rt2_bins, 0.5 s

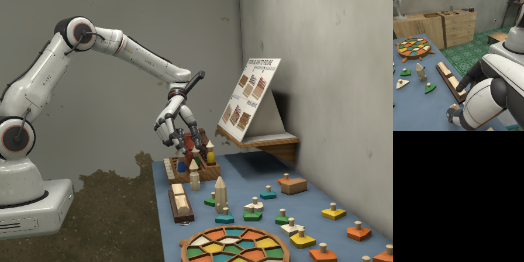R 574 135 142, 36 -41 -84, -75 -67 0, 26, tips 21 34 176, 21 100 178, 9 62 105, -14 57 94, -30 56 84. Base. Camera 436 -1289 433, 11 98 -17, 99 -12 -8

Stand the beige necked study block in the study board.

0 129 126 121 128 126 126 206 128 128 128 128 128 128 128 128 128 128 128 128 128 128 128 128 128 128
